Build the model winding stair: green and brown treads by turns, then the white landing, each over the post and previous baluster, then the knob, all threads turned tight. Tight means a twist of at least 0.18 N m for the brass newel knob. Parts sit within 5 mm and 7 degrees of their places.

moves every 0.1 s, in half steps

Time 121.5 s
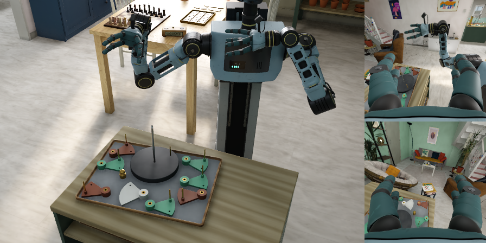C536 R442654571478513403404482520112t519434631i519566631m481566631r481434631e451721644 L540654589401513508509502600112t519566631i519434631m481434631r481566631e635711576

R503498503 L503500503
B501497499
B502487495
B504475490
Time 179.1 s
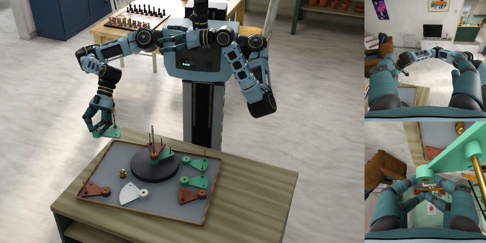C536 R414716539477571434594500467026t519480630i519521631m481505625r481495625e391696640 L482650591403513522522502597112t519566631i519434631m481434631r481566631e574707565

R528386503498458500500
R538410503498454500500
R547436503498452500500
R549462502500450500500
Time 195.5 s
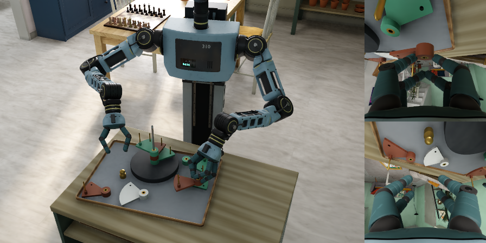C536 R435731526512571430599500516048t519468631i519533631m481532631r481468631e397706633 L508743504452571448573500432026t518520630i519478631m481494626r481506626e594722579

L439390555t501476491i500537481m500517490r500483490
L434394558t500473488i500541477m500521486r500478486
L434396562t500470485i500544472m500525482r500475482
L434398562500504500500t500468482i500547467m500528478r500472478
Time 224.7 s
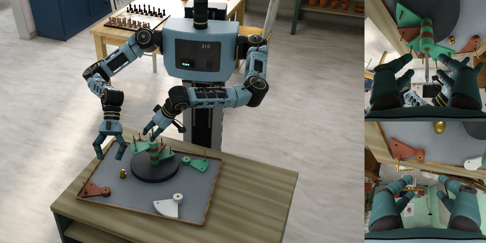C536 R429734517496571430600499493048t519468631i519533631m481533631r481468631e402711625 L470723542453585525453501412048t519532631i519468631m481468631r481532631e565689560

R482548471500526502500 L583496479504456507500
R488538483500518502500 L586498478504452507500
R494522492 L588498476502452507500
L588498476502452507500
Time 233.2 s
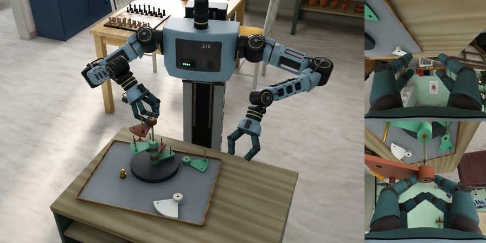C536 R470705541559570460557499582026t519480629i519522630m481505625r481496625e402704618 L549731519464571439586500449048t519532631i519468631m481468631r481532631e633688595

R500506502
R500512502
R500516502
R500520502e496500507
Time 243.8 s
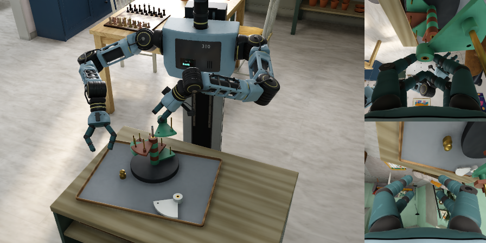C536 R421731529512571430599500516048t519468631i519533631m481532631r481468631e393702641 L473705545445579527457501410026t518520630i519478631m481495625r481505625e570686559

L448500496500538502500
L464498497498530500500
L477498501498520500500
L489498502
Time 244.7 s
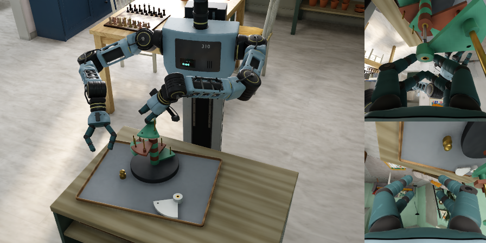C536 R421731529512571430599500516048t519468631i519533631m481532631r481468631e393702641 L465705544452579538439501421026t518520630i519478631m481495625r481505625e555683561

L504504501499496496500
L504510501
L504516501499498498500
L504520501
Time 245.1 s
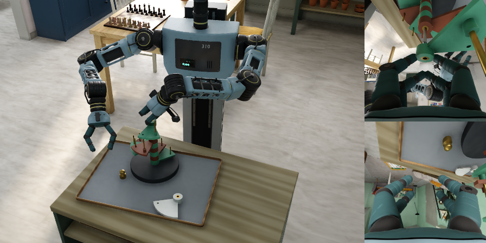C536 R421731529512571430599500516048t519468631i519533631m481532631r481468631e393702641 L465707544453580537440502420026t518520630i519478631m481495625r481505625e555683561

L503522503
L503524503
L503526503e502504499
L504534501e502508499
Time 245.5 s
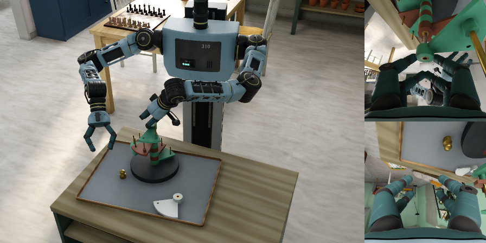C536 R421731529512571430599500516048t519468631i519533631m481532631r481468631e393702641 L465711544453580537440502420026t518520630i519478631m481495625r481505625e556685561

L504542501i499547466
L502548500
L502546500
L504536501
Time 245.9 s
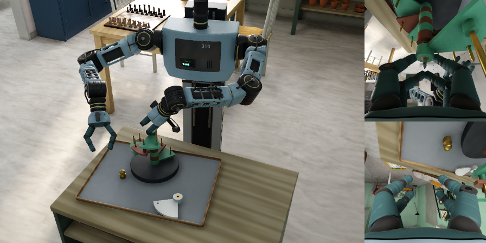C536 R421731529512571430599500516048t519468631i519533631m481532631r481468631e393702641 L465719544453580537440502420026t518520630i519478631m481495625r481505625e557688561

L504526501
L504514501
hold
hold
hold
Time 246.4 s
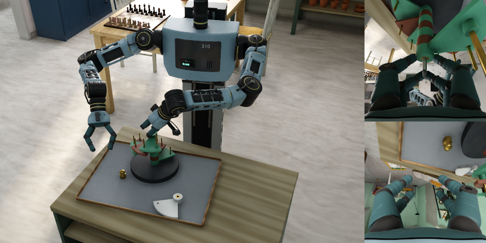C536 R421731529512571430599500516048t519468631i519533631m481532631r481468631e393702641 L466722544453580537440502420026t518520630i519478631m481495625r481505625e557690561

Lt501476490i499539477m500522486r500478486
Lt500492498i500515495m500508496r500492496
Lt500501500i500499500m500499500r500501500
L502500500t499503500i500497500m500497500r500503500
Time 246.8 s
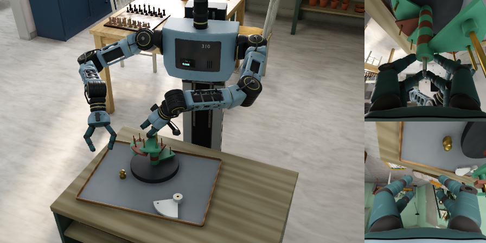C536 R421731529512571430599500516048t519468631i519533631m481532631r481468631e393702640 L466722544453580537440502420028t518521630i519477631m481494625r481506625e557690561

Lt500505500i500496500m500496500r500504500
Lt500512501i500490500m500482504r500518504
Lt501509501i500490500m500480505r500520505
Lt500505500i500495500m500481504r500519504
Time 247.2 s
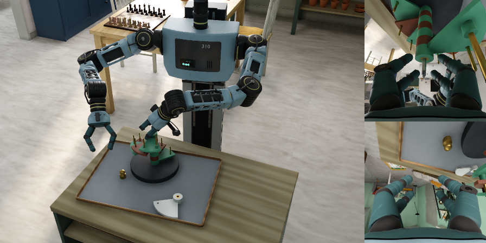C536 R421731529512571430599500516048t519468631i519533631m481532631r481468631e393702641 L465722544453580537440502420048t518532631i519467631m481478629r481522629e557690561

Lt500501500m500488502r500512502
L503498503i500501500m500493501r500507501
L503496503
L503488503
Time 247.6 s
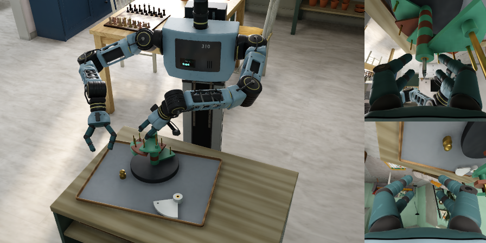C536 R421731529512571430599500516048t519468631i519533631m481532631r481468631e393702641 L465722544453580537440502420049t518532631i519467631m481469631r481531631e557690561

L503474503
L506446501500498500500
R504496501 L511422498500494500500
R511488498500502502500 L523410491500486500500r500501500
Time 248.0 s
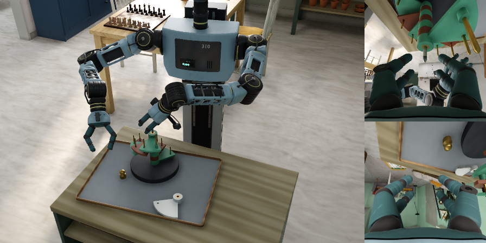C536 R421731529512571430599500516048t519468631i519533631m481532631r481468631e393702641 L466713543452580536442502419049t518532631i519467631m481469631r481531631e557687561

R524474495498504501500 L539412485501478502500m500499500
R546452489498508501500 L557432477501468502500e563480486
R566434483498510500500 L572454468503460505500e585492488
R582416477496512499500 L581476464503454505500
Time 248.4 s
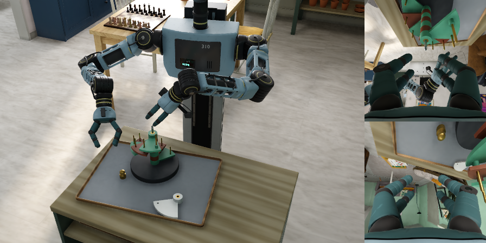C536 R428724527509570429599500512048t519468631i519533631m481532631r481468631e395704636 L475702539445580526458501409049t518532631i519467631m481468631r481532631e567683559

R589408474496514499500 L585490463503452505500
R591404475496514499500 L585496463501452504500
R592406475496516501500 L585498463501452504500
R597408474496516501500 L585498463501450504500
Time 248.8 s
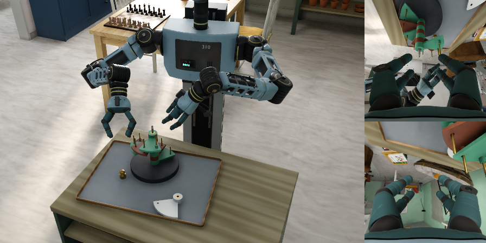C536 R442708522502569427600500504048t519468631i519533631m481532631r481468631e401706620 L488701532438578511485501401049t518532631i519467631m481468631r481532631e584685560

R604414472494516501500 L585500463501450504500
R610430469494518501500 L585498463499450504500
R619446467494518501500 L585500463499452504500
R623470466494520501500 L585498463499452504500e578498533
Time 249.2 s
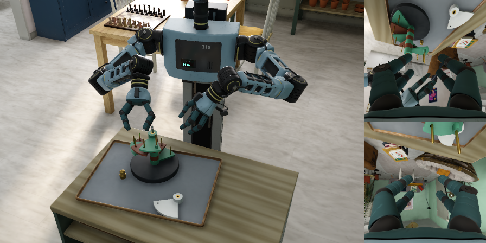C536 R460697517495567426600500493048t519468631i519533631m481532631r481468631e413703602 L502701525436576492513501401049t518532631i519467631m481468631r481532631e598687564

R626492465494520501500 L585500463499450504500e570496533
R623518466494520501500 L585498465499450504500e569494537
R617540467494518501500 L583500464497450503500e559492535
R608564471494516501500 L583498464497450503500
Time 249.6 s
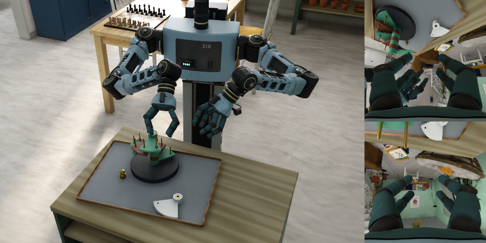C536 R480700511486564425598500482048t519468631i519533631m481532631r481468631e430701591 L516701519439574473541501409049t518532631i519467631m481468631r481532631e610686570

R595584474496514499500 L583498464497450503500
R579602478496512499500 L583498464497450503500
R561614484498510500500 L583498464497450503500
R540624489498506500500 L581498464498450501500
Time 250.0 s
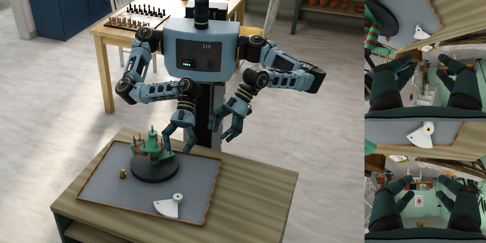C536 R492714507480563425597500475048t519468631i519533631m481532631r481468631e442705588 L529701513446573458562501422049t518532631i519468631m481468631r481532631e619685577

R522628495 L581498464496452501500
R506622499 L574498468496454501500
R500608502 L566498473496460501500
R497580503 L550498481498468501500
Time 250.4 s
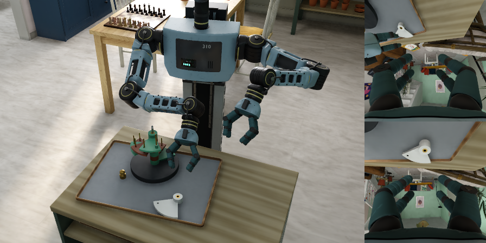C536 R495736506479563425596500474048t519468631i519533631m481532631r481468631e445712591 L543701506460571442582500443049t518532631i519468631m481468631r481532631e624684581

R497554503 L534500488498478500500
R497530503 L518500492
hold
hold
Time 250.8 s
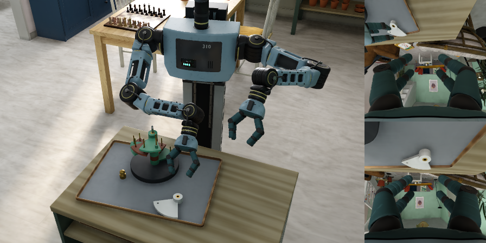C536 R495741506480563425597500474048t519468631i519533631m481532631r481468631e445715593 L547701504464571439586500449049t518532631i519468631m481468631r481532631e625684583

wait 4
R497498503 L495498505
R495498503
hold
hold
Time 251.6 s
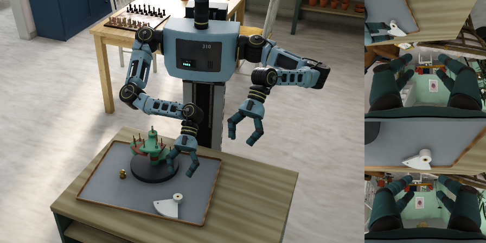C536 R495741506480563425597500474048t519468631i519533631m481532631r481468631e445715593 L546701505464571439586500449049t518532631i519468631m481468631r481532631e625684582

hold
hold
R496504493498500501500
R495512480496500501500
R489526460489500502500
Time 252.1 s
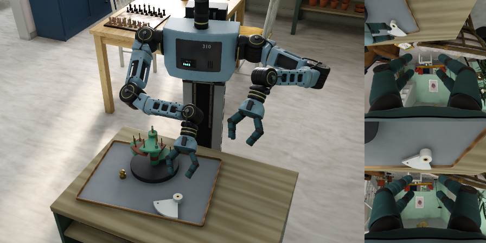C536 R495742505479562424597500474048t519468631i519533631m481532631r481468631e445715593 L546701505464571439586500449049t518532631i519468631m481468631r481532631e625684582

R484540447487500501500
R484556447487500501500
R488564458490500500500
R492566475
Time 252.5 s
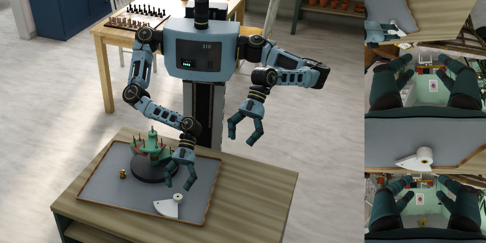C536 R493750496479557421596499473048t519468631i519533631m481532631r481468631e449716593 L546701505464571439586500449049t518532631i519468631m481468631r481532631e625684582

R497560489t500506500i500494500m500494500r500506500
R498546500t500512500i500488500m500488500r500512500
R498532501t500512500i500488500r500512500
Rt500502500i500498500m500499500r500502500
